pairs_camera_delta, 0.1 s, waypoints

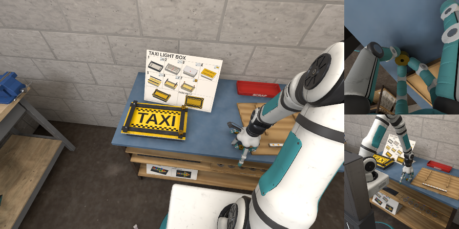R 350 165 846, 0 60 80, 100 0 0, 21, tips 0 -17 146, 89 -29 145, 11 16 146, -10 16 146, -88 -28 145. Base. Head 8 53. Camera 796, 0 -60 -80

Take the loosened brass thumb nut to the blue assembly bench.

position x=+0 y=+5 z=+5 rotation rx=+0.1 ry=+0.2 rz=-0.1 grip=-14 thumb thumb_x=+0 thumb_y=+11 thumb_z=-6 index index_x=+0 index_y=+0 index_z=+0 middle middle_x=-7 middle_y=-10 middle_z=-6 ring ring_x=+6 ring_y=-7 ring_z=-4 little little_x=-1 little_y=+0 little_z=+0 | base forward=+0 left=+0 turn_left=+0.0 | head pan=-0.1 tilt=+0.0
